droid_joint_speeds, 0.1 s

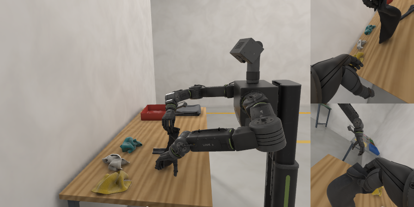R joints 84 27 -84 97 101 -49 -11, 478 68 246, -10 19 -98, 22 96 16, 2, tips 13 35 102, 18 50 105, 3 50 105, -11 45 102, -23 47 92. L joints 61 89 -77 112 96 -35 -18, 459 355 162, 7 -5 -100, -82 57 -8, 66, tips 12 0 104, 18 -78 105, 4 -79 105, -11 -79 102, -23 -80 90. Torso joints 754. Base. Camera 302 1256 676, 21 -95 -22, -98 -20 -6

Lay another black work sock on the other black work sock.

[0.12, 0.22, 0.11, 0.01, 0.06, -0.09, 0.26, 1.00, 0.000, 0.000, 0.000, 0.000, 0.000, 0.000, 0.000, 0.000, 0.000, 0.000, 0.000, 0.000, 0.000, 0.000, 0.000, 0.00, 0.00, 0.00, 0.00, 0.00, 0.00, 0.00, 0.18, 0.000, 0.000, 0.000, 0.000, 0.000, 0.000, 0.000, 0.000, 0.000, 0.000, 0.000, 0.000, 0.000, 0.000, 0.000, 0.000, 0.000, 0.000, 0.00]
